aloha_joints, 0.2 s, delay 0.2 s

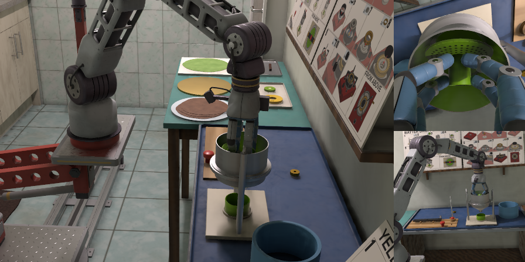R joints 44 31 79 1 69 -122, 767 -429 184, 2 0 -100, 21 98 0, 9, tips 18 -14 144, 18 10 142, -18 23 146, -18 -23 146. Torso joints 305. Camera 694 -1388 675, -3 91 -42, 100 4 2
[0.761, 0.549, 1.373, 0.012, 1.209, -2.125, 0.07, 0.018, -0.014, 0.144, 0.018, 0.010, 0.142, -0.018, 0.023, 0.146, -0.018, -0.023, 0.146, 0.305]

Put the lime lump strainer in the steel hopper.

[0.745, 0.591, 1.270, -0.038, 1.354, -2.095, 0.21, 0.018, -0.021, 0.147, 0.018, 0.021, 0.147, -0.018, 0.021, 0.147, -0.018, -0.021, 0.147, 0.305]
